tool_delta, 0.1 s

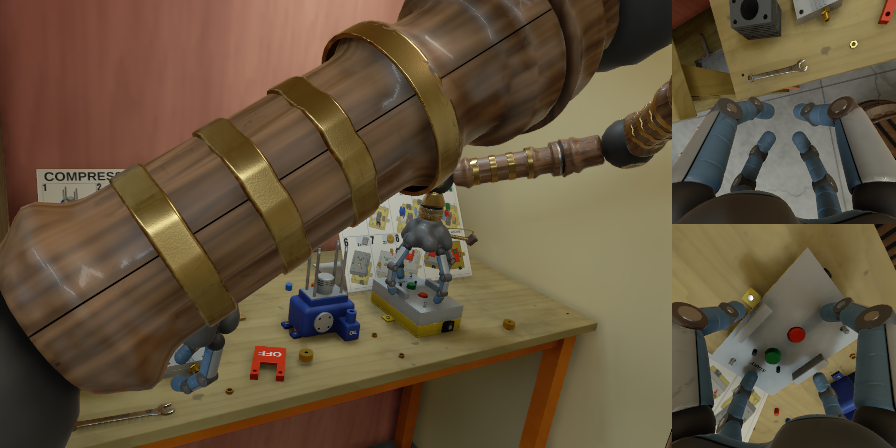R 272 513 1224, 0 100 0, -87 0 -50, 141, tips 0 -79 179, 75 0 179, 0 81 179, -75 0 179. L -198 437 651, -34 91 23, 53 -2 85, 43, tips 0 31 178, 31 0 179, 0 -31 179, -31 0 179. Camera 601, 3 29 96, 99 -11 0

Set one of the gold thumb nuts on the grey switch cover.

R500499492500499501489t500508500i488500500m500493500r512500500 L500500500t500500500i500500500m500500500r500500500
